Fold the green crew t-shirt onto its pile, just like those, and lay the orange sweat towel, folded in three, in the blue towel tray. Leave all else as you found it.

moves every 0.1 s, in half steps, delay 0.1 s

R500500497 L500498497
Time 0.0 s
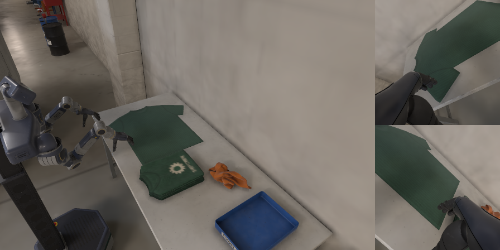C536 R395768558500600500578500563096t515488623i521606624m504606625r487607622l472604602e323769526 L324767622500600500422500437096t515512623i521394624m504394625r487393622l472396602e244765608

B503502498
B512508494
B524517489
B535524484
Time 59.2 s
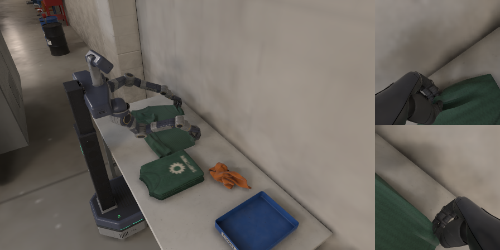C536 R513795613506600504586493551000t516550620i519561626m504555624r488552621l473554609e417771603 L477803732502600501417502444000t516453620i521439624m504440624r488442621l473441610e380726716

Lr500501500
Lm501507498
Lt504479489l500501500
L496496499t504478489i500518494r500501500
R498498499 L492488497m500507497
L491476495t504477488r500501500l500501500
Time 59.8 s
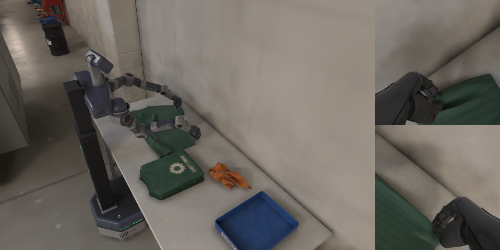C536 R513795613506600504586493551000t516550620i519561626m504555624r488552621l473554609e417772603 L477802732501600501417502444000t516454621i520439625m504441625r488444622l472442610e379725716

R497496498 L491466493501500498500i500519493m500508497r500502500
R495496496 L489462491l500501500
R495496496 L485464490501500498500t503477487
R495496496501500498500 L483464489502500497500i497520492l500501500
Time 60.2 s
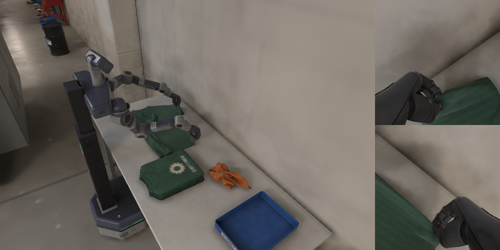C536 R512794613506600504586493551000t516550620i519561626m504555624r488552621l473554609e417772603 L474794731503600502417504444000t517453621i523439625m504443624r488445622l472443610e375721719

R492494497 L481466488501500496500m501507497e481476511
R492494497501500498500 L481466488501500496500
R492494494502500497500 L478466486502502497500
R493494492502500497500 L477468484502502497500t504476487
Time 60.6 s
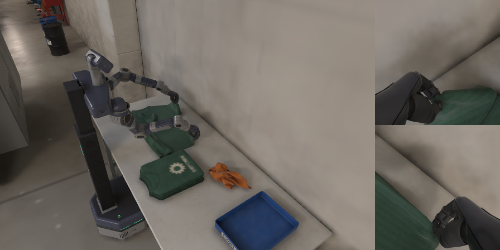C536 R511793613508600505586491551000t516550620i519561626m504555624r488552621l473554609e415772602 L471788729506600504417507445000t516453621i519438625m504443624r488445622l472443610e370716722

R492492494502500497500 L475468486502500497500
R491492495502500497500 L474470485502500497500
R491492493502500497500 L472472483i501521492m500507497r500501500l500501500
R491492493502500497500 L472474483502502497500e475482509
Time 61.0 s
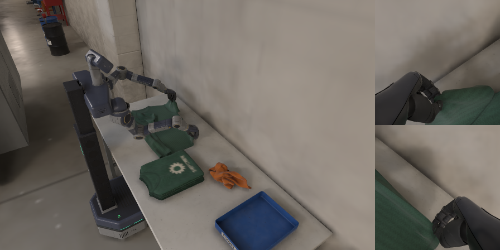C536 R509792612510599506585488551000t516550620i519561626m504555624r488552621l473554609e413773601 L465781726508600505417510445000t516453621i520438626m504443624r488446622l472444610e363713724

R491492493 L474474482e475480506
R489494494502500497500 L472476481502500497500e472486506
R491494493 L472476483504500495500e476490504
R489496491502500497500 L471480482502502494500e471492505
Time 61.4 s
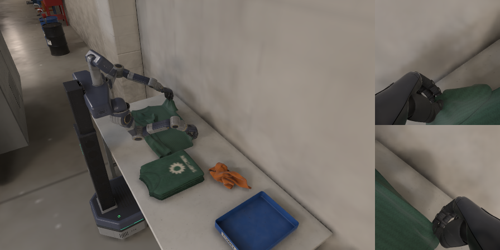C536 R508790611512599508585485551000t516550620i519561626m504555624r488552621l473554609e411775600 L459776722511599508417514446000t517453621i522438626m504444624r488446622l472444610e357710725

R489494491502500497500 L472480481502502494500
R491494493501500496500 L470480479504502495500
R491496493501500496500 L468480480502502497500
R489494491502500497500 L468480480502502497500
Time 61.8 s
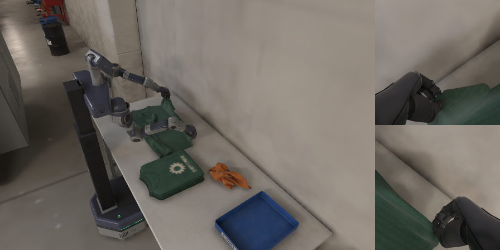C536 R505789609516598509585482550000t516550620i519561626m504555624r488552621l473554609e408776597 L452771718516598510417519448000t517453621i522438626m504444624r488446622l472444610e350709726

R488494493502500497500 L468482480504502495500
R488496493502500497500 L468484480504502495500e472496501
R489496491502498497500 L468486480504502495500e476494499
R489494491 L470488479504502495500e476494499
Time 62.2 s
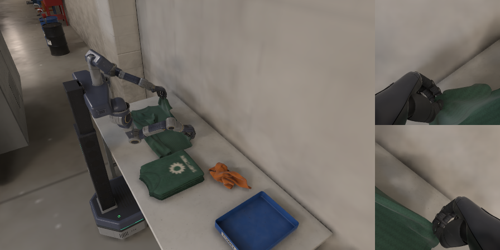C536 R503788608518598510584479551000t516550620i519561626m504555624r488552621l473554609e406778595 L446768714520597513417524450000t517453621i522438626m504444624r488446622l472444610e343708726

R489496491501500498500 L472490481501500496500
R491498493502500497500 L477492484500500497500
R494498495 L481492488501502498500
L489496491
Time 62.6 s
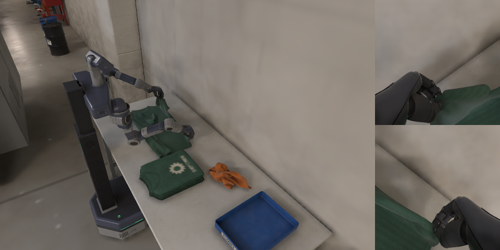C536 R502788607519597511583477550000t516550620i519561626m504555624r488552621l473554609e405780593 L441767711522597513417526450000t517452621i522438626m504444624r488446622l472444610e338708726

R498498499
hold
hold
hold
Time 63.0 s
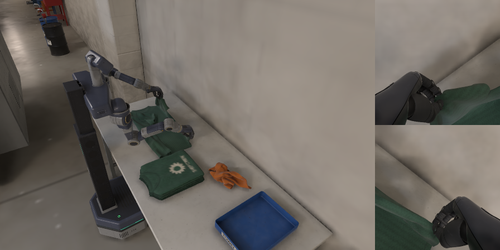C536 R502787607519597511583477550000t516550620i519561626m504555624r488552621l473554609e405780593 L441767711522597513417525451000t517452621i522438626m504444624r488446622l472444610e338708726

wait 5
Le497538500
Le486578499
Le488592493
Le493594487
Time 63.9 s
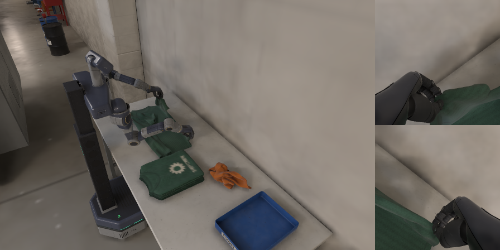C536 R502787607519597511583477550000t516550620i519561626m504555624r488552621l473554609e404780593 L441767711522597513417525451000t517452621i522438626m504444624r488446622l472444610e336721725

Le498594480
L500498497501500498500e503590474
Le506588469
Le511586463
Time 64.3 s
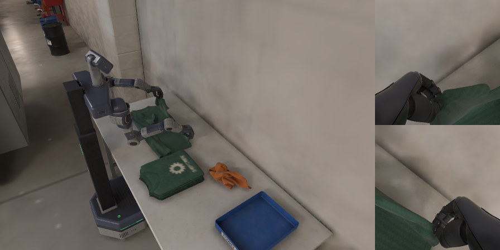C536 R502788607519597511583478550000t516550620i519561626m504555624r488552621l473554609e404780593 L441767711522597513417526451000t517452621i522438626m504444624r488446622l472444610e336741720

Le515582458
Le520576455
Le523572452
Le527566450
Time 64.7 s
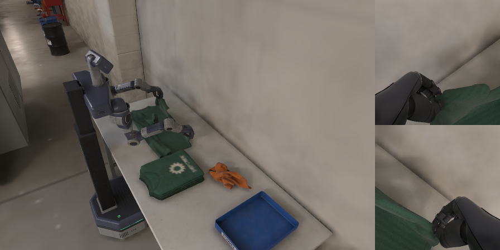C536 R502788607519597511583478550000t516550620i519561626m504555624r488552621l473554609e404780593 L441767711522597513417526451000t517452621i522438626m504444624r488446622l472444610e339758710

Le529560447
Le530554445
L498498499e532548446
Le532542446
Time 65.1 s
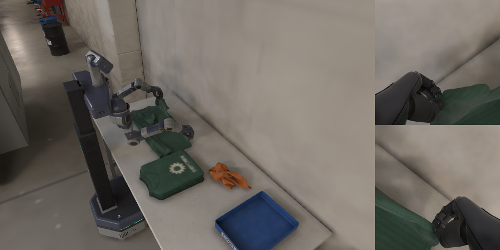C536 R502788607519597511583478550000t516550620i519561626m504555624r488552621l473554609e404780593 L441767711522597513417526451000t517452621i522438626m504444624r488446622l472444610e345771698

Le532536446
Le532530449
Le530524452
Le529520457
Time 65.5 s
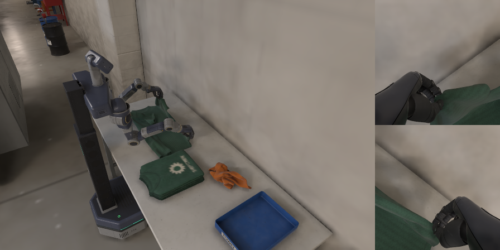C536 R502788607519597511583477550000t516550620i519561626m504555624r488552621l473554609e404780593 L441767711522597513417526451000t517452621i522438626m504444624r488446622l472444610e352778687

Le528516458
Le529514459
Le528512461
R497500498 L495502496e516510467
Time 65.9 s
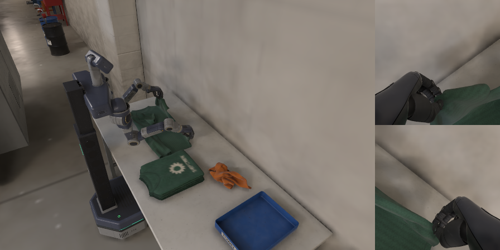C536 R502788607519597511583478550000t516550620i519561626m504555624r488552621l473554609e404780593 L441767711522597513417526451000t517452621i522438626m504444624r488446622l472444610e358781677

R494500495501500498500 L489504494
R492502494502500497500 L483508489502500497500
R488504493502500497500 L478512486504500495500
R486506492502500497500 L474514485504502495500
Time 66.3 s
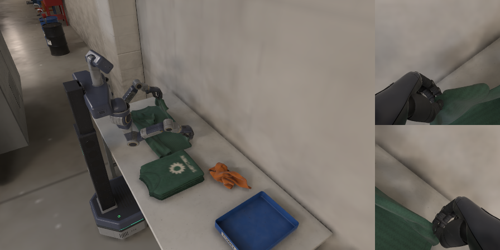C536 R500788606521597513583476550000t516550620i519561626m504555624r488552621l473554609e402781589 L438769709524596514417528451000t517452621i522438626m504444624r488446622l472444610e355784671

R486504492502500497500 L472516483504502495500
R487504490504500495500 L471518482502502494500
R485506490504500495500e476510466 L471518482502502494500
R485508490504500495500e477510462 L471518482504502495500
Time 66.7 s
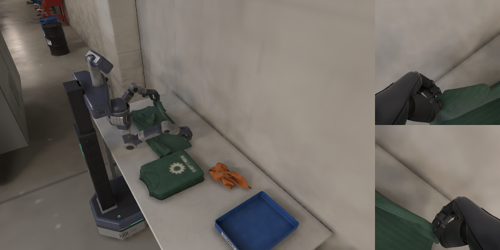C536 R497790604524596515582472549000t517550620i519561626m504555624r488552621l473554609e397784582 L432773706528595516418533453000t517452621i522438626m504444624r488446622l472444610e347786660

R486506492e480512451 L471520482504502495500
R486508492501500496500e485514435 L471520482504502495500
R486508492501500496500e488512412 L471520482502502494500
R487506490502500497500e498508386 L471522482501502496500
